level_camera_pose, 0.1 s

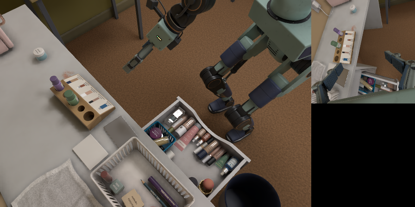R -80 561 500, -63 78 3, 38 27 89, 132. Base. Camera 921, -2 86 50, 100 3 0
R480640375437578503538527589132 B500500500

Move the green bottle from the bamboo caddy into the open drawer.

R476641373435576499529526592097
